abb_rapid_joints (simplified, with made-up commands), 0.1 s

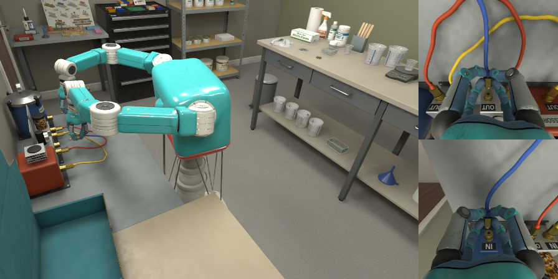R joints 79 64 -64 96 87 -85 -7, 539 -287 61, 15 4 -99, 56 82 12, 13, tips 0 -12 121, 11 0 121, 0 15 121, -17 0 121. L joints 102 16 -77 71 -92 87 -138, 497 -45 62, 14 3 -99, -82 57 -10, 13, tips 0 11 122, 12 0 122, 0 -16 122, -16 0 122. Torso joints 317. Base. Camera 352 1062 768, -32 -75 -58, -93 35 5
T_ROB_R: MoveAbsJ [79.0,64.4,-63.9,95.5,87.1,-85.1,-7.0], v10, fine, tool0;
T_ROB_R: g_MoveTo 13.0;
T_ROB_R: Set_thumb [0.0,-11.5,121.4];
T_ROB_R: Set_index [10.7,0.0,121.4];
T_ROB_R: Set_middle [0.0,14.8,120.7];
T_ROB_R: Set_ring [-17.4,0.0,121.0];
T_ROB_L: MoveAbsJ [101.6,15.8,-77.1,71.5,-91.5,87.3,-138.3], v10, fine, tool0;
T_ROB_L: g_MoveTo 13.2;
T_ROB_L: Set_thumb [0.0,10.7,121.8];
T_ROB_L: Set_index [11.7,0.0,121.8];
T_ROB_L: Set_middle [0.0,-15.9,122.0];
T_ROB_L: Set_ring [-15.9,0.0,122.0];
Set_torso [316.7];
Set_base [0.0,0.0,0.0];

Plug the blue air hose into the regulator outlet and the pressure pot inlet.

T_ROB_R: MoveAbsJ [79.1,61.3,-64.5,90.8,85.7,-84.3,-9.0], v200, fine, tool0;
T_ROB_R: g_MoveTo 0.0;
T_ROB_R: Set_thumb [0.0,18.2,96.7];
T_ROB_R: Set_index [-27.1,0.0,82.2];
T_ROB_R: Set_middle [0.0,-23.1,85.7];
T_ROB_R: Set_ring [21.8,0.0,86.0];
T_ROB_L: MoveAbsJ [101.0,14.7,-77.6,66.7,-92.0,86.4,-142.1], v200, fine, tool0;
T_ROB_L: g_MoveTo 0.0;
T_ROB_L: Set_thumb [0.0,-11.6,105.6];
T_ROB_L: Set_index [-18.5,0.0,96.7];
T_ROB_L: Set_middle [0.0,16.2,98.0];
T_ROB_L: Set_ring [16.2,0.0,98.0];
Set_base [0.1,0.0,0.0];
